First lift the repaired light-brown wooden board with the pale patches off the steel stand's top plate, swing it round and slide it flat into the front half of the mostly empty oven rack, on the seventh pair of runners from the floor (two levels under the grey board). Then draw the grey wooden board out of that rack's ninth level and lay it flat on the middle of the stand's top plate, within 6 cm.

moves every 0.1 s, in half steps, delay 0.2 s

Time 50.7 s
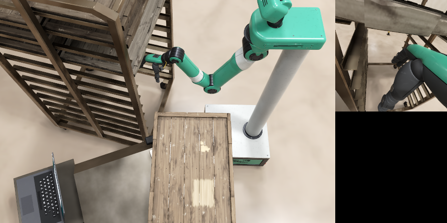C565 R457906502474595481425493566119t521486652i530630654m506630655

hold
Rt500498500i500503499m500501500
Rt500490496i500512494m500507496
Rt499481489i500523486m500517489
Rt502475483i500525481m500520485
Rt503478483i500520482m500519484
Rt501487488i500511488
Rt497494493i500505494m500510491
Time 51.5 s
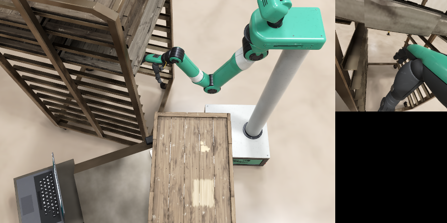C565 R457906502474595481425493566119t521468642i530649643m506645645

Rt498498497m500506495
Rt499500499i500498501m500502499
R513516489505494495500t501506505i500492507m500493507
R534542469513482487500t500511510i500488511m500488511
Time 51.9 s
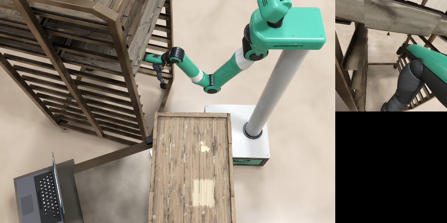C565 R457906502474595481425493566119t521456630i530660631m506659632

R549556458517476481500t500512511i500489511m500488511
R553556457519476480500t500511509i500488510m500488510
R553550457521474482500t500510506i500487509m500488509
R554544455520472484500t500507504i500486509m500487508
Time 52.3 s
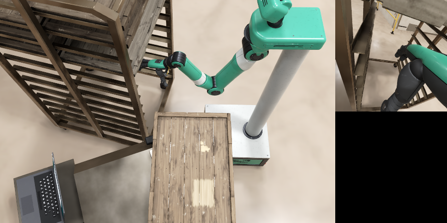C565 R466915495486598488417495555119t521466640i530648642m506648643

R550536454520472486500i500487508m500487507
R546526453521472489500t500503502i500487506m500487505
R540516454520472492500t500503502i500485503m500488502
R534508452520470494500t500506504i500488502m500489501
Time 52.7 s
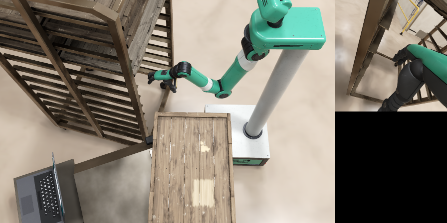C565 R476924487497600501408497538119t521475645i530635651m506634652

R528502451521470499500t500509505i500491500m500489500
R523494448520470503500t500512505i500498499m500495500
R521486447519470505500t500513504i500498499m500496500
R517482446517468506500t500512502i500499499
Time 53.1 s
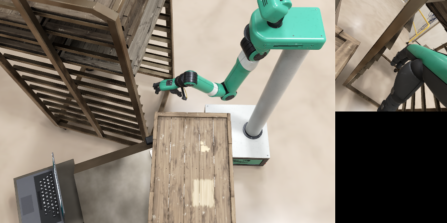C565 R484926477498598517401495516118t521481649i530618655m506620655

R517482444517468508500t500508501m500498500
R518480443517470508500t500506500i500499500
R520480441517470508500t500505500
R522482440519468508500t500502501i500498501m500499500
